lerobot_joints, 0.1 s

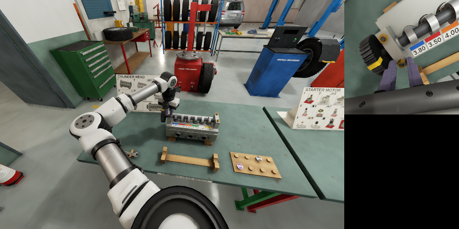R joints -61 93 85 99 86 95 160, 745 102 989, -1 1 -100, -32 -95 0, 21. Torso joints 676. Base. Camera 251 12 1472, 71 10 -69, 14 -99 0
{"j1.pos": -60.9, "j2.pos": 93.5, "j3.pos": 84.8, "j4.pos": 99.2, "j5.pos": 85.6, "j6.pos": 95.3, "j7.pos": 160.0, "grip.pos": 19, "t1.pos": 676.0, "forward.pos": 0.0, "left.pos": 0.0, "turn_left.pos": 0.0}

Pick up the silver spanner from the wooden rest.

{"j1.pos": -61.0, "j2.pos": 93.8, "j3.pos": 83.9, "j4.pos": 99.1, "j5.pos": 85.2, "j6.pos": 96.1, "j7.pos": 159.1, "grip.pos": 25, "t1.pos": 677.9, "forward.pos": 0.0, "left.pos": 0.0, "turn_left.pos": 0.0}
